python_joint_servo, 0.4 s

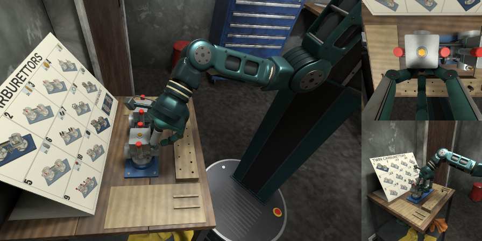R joints 39 7 96 36 -72 115, 448 -216 94, 16 -13 -98, -93 -36 -11, 12, tips 0 -15 153, 14 8 153, -10 6 150. Torso joints 836. Base. Camera 657 40 520, -52 -46 -72, -72 69 8
arm.servo_j([0.674, 0.119, 1.684, 0.622, -1.256, 2.007])
arm.gripper.move(0.012)
arm.move_thumb(0.000, -0.015, 0.153)
arm.move_index(0.014, 0.008, 0.153)
arm.move_middle(-0.010, 0.006, 0.150)
torso.move(0.836)
base.move(0.000, 0.000, 0.000)

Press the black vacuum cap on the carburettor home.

arm.gripper.move(0.018)
arm.move_thumb(0.000, -0.018, 0.153)
arm.move_index(0.016, 0.009, 0.153)
arm.move_middle(-0.012, 0.007, 0.150)
